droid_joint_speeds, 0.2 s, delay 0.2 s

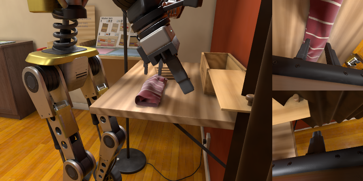R joints 101 47 -125 102 -116 39 -126, 541 -205 142, 50 16 -85, 30 -95 0, 0. L joints 65 30 -90 114 68 -89 15, 333 73 79, -4 1 -100, -94 -35 3, 40. Torso joints 445. Base. Camera 645 -569 271, -48 80 -35, 86 51 -1

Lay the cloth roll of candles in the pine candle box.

[0.00, 0.00, 0.00, 0.00, 0.00, 0.00, 0.00, 1.00, 0.00, 0.00, 0.00, 0.00, 0.00, 0.00, 0.00, 0.64, 0.000, 0.000, 0.000, 0.00]
